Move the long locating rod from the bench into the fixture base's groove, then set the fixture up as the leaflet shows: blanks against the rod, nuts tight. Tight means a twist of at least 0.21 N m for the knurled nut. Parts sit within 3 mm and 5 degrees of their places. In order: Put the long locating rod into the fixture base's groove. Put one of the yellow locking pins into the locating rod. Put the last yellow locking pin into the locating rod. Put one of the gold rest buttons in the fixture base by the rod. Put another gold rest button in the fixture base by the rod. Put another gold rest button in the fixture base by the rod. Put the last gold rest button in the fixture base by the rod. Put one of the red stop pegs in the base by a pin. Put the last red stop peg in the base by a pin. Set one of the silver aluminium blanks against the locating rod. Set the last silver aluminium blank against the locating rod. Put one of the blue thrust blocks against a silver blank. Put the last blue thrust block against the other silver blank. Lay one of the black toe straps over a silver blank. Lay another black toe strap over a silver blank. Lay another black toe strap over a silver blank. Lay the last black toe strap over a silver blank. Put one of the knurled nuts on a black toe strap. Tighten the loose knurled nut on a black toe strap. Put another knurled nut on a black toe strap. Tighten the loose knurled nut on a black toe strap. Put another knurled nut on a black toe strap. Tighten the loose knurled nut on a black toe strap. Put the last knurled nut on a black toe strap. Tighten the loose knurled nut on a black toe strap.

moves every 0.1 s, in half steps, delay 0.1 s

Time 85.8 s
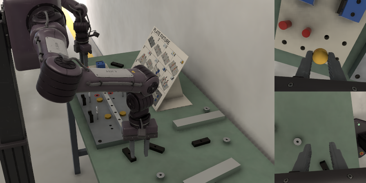C531 R497700485500600500401500484033e448602438 L429714681500600501556501417028e369601689

L556492410
L558492411498502499500e584514515
L559494414e596510511
L560492415
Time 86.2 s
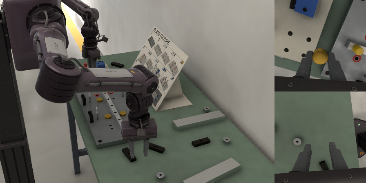C531 R497699485500600500401500484033e448602438 L442713662500600500555500417028e387604692

L558492411
L558492411
L559494414
L558498416
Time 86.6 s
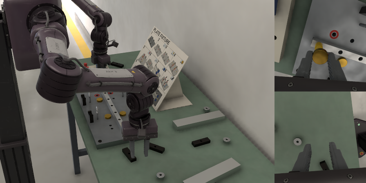C531 R497699485500600500401500484033e448602438 L454712645500600500555500417028e404607691

L550520425
L539542439
L522546464
L507538488499502497500e524514484
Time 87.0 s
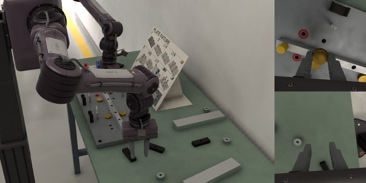C531 R498700484500600500401500484033e448602438 L465719629499600500555500417028e427615682

L497520501e509504493
hold
hold
L499498502
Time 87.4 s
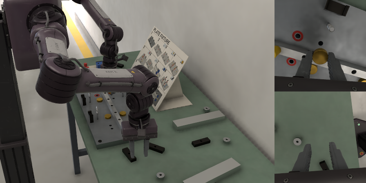C531 R497699485500600500401500484033e448602438 L464722629500600500555500416028e427615682

L501500503
L502506504
L506512506
L507516509
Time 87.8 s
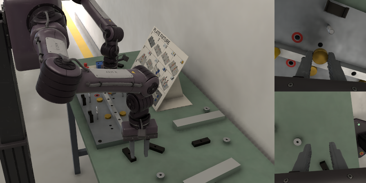C531 R497700485500600500401500484033e448602438 L466723629500600500555500416028e428616681

L505516508
L502512504500498500500
L499508502
L497508501500500500500
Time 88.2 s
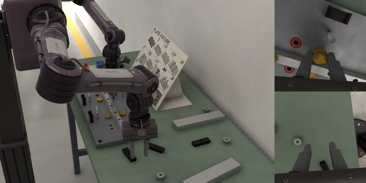C531 R497700485500600500401500484033e448602438 L467727630500600500555500417028e428617680

L497512501
L497522501
L497526501
L497516501
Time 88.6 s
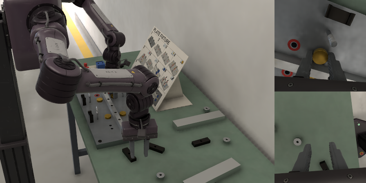C531 R497700485500600500401500484033e448602438 L467730630500600500555500416028e429619680

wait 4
L498500503
hold
hold
L496500502
hold
hold
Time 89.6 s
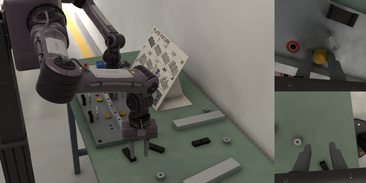C531 R497700485500600500401500484033e448602438 L467732630500600500555500417028e429620679

L496500502500500500511
hold
hold
hold
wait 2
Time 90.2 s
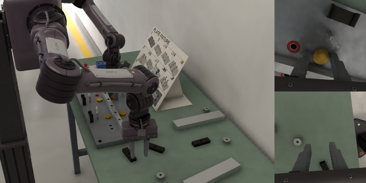C531 R497699485500600500401500484033e448602438 L467732631500600500555500417039e429620679

L497490501
L497476501
L492454514500500500493
L482434531
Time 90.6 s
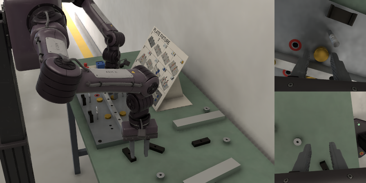C531 R497700485500600500401500484033e448602438 L466726632500600500555500416039e427617681

L465436554
L453458574
L445478588
L445490593e411474524
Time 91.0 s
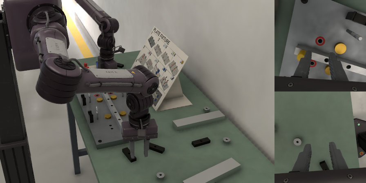C531 R497699485500600500401500484033e448602438 L457716647500600500555500417032e409609690

L446494591500498500500e411476517
L446494591e413478509
L443494592
L443494592
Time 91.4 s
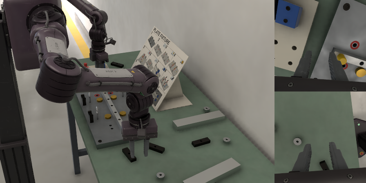C531 R497699485500600500401500484033e448602438 L446715667500600500556500417032e389604692

L443494592
L446494591
L447494589502498501500
L448494588
